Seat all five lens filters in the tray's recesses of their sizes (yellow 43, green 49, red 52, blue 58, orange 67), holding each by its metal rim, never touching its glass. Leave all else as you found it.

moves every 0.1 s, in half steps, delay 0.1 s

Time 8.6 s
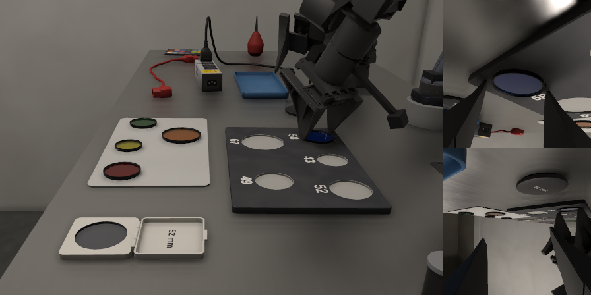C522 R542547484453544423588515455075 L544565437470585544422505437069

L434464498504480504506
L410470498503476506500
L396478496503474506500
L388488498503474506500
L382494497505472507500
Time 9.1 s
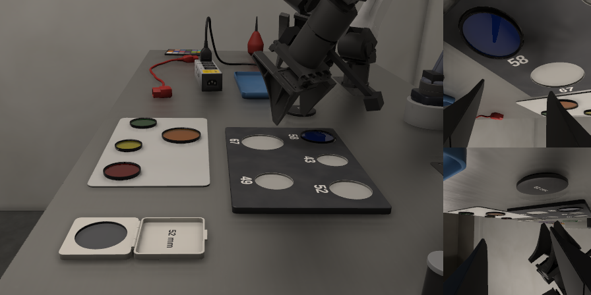C522 R542547484453544423588515455075 L526559437460582540433504426075

L384502499505472507500
L384508499505472507500
L385518502503472506500
L391524504503472506500
L409528504504476504500
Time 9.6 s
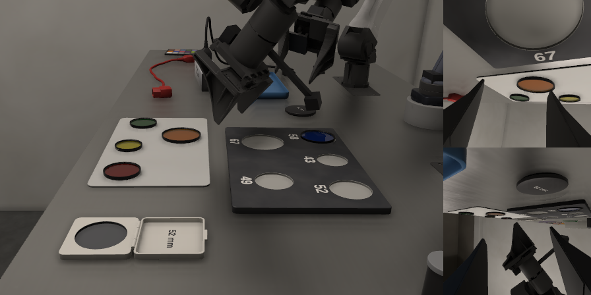C522 R542547484453544423588515455075 L500561438447578533451504413075

L428526499504480504500
L448520497502486502500
L464514499500492502500
hold
L490504501
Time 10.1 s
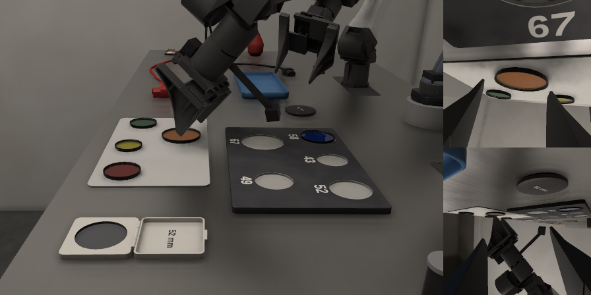C522 R542547484453544423588515455075 L487565438442577528461504408075

hold
hold
L490506499
L486512503502500500500
L484514503
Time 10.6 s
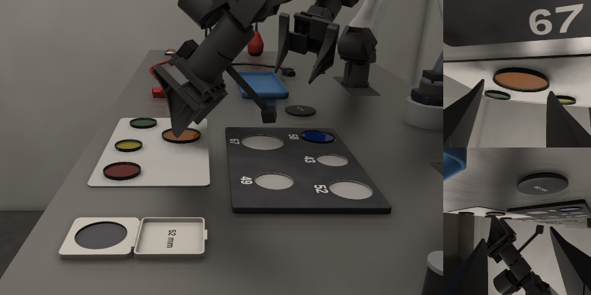C522 R542547484453544423588515455075 L485567439442577529461505408075

L484510501
L488510501
L492510501
L494506501
L492502501
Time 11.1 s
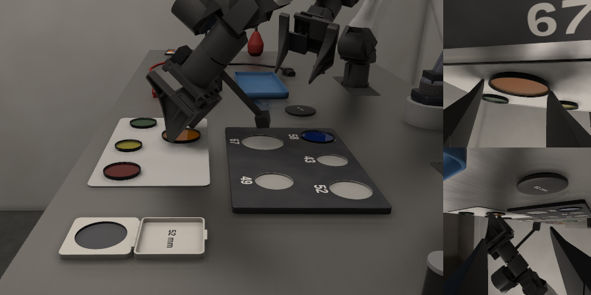C522 R542547484453544423588515455075 L484568439442577528461505408075

hold
L496502502
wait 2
L496496498
L498492498
L500492498
L500492498
hold
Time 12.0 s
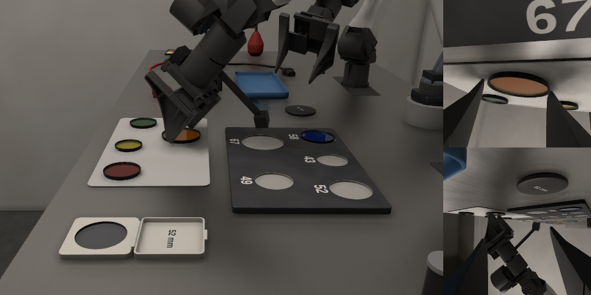C522 R542547484453544423588515455075 L483568439443577528461505408075

hold
L498490500
L498488498502500504500
hold
L498492500
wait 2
L502498498500502500500
L506502499498502498492
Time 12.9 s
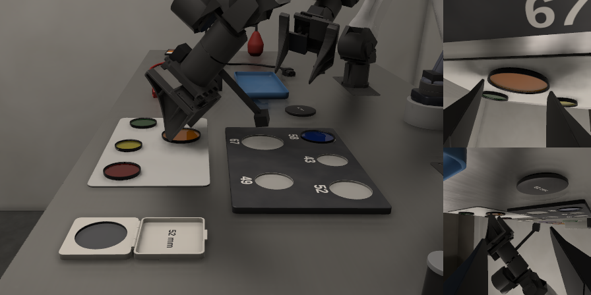C522 R542547484453544423588515455075 L483567439442576529461505408075

hold
L503502494500500498497
hold
hold
L504502498498500498500
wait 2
L510486499
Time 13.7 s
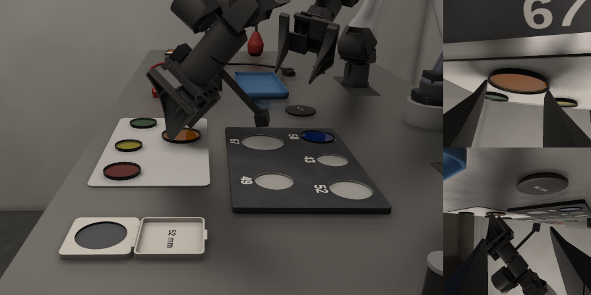C522 R542547484453544423588515455075 L484567439442576529461505408068

L520470502498502496500
L543458492498504496500
L564454484498504496500
L589462474496504496500
L603474469497506494500
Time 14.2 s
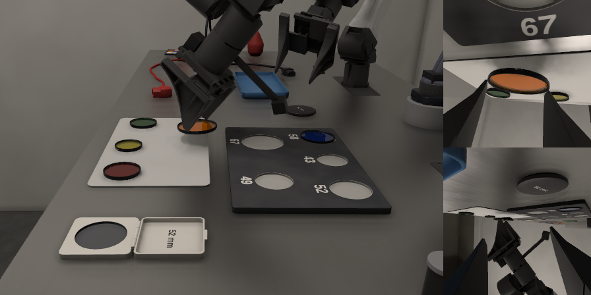C522 R542547484453544423588515455075 L497560435446580528459505409068

L616490466497506492500
L614502466497506492500
L599512473
L576518483498502496500
L549520492
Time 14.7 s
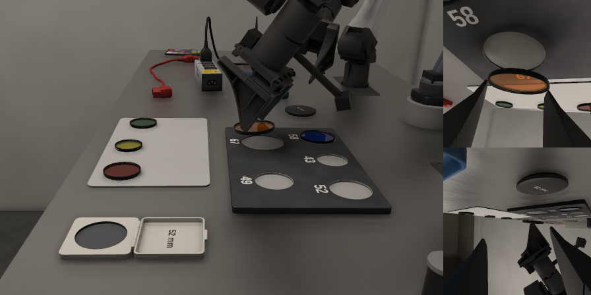C522 R542547484453544423588515455075 L519561429452583528456505410068

L526516498
L510510501
L502502500500500502500
hold
hold
L491504507
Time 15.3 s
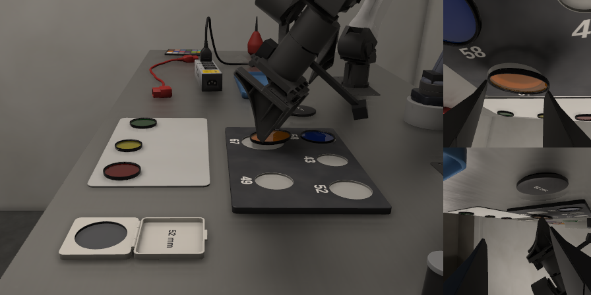C522 R542547484453544423588515455075 L522564428452583528456505410068

L483512510
L485516511500500500500
L489514507
L489506507
L487502507
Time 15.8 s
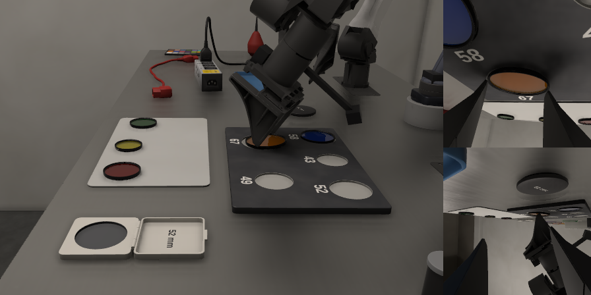C522 R542547484453544423588515455075 L519566430452583528456505410068

L493506505
L500510504
L500510502
L502510500498500498500
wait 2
L500506498500500498507
